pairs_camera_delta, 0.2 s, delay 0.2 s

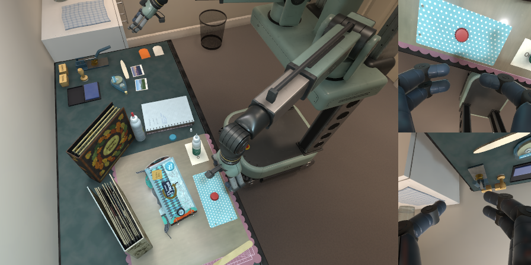R -302 -502 1138, -75 35 56, -1 84 -55, 52, tips 0 -35 146, 12 34 147, -12 34 147. L 85 147 813, -1 54 84, -55 -70 45, 36, tips 0 27 130, 12 -26 131, -12 -26 131. Camera 875, 1 -55 -84

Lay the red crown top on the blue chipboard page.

done
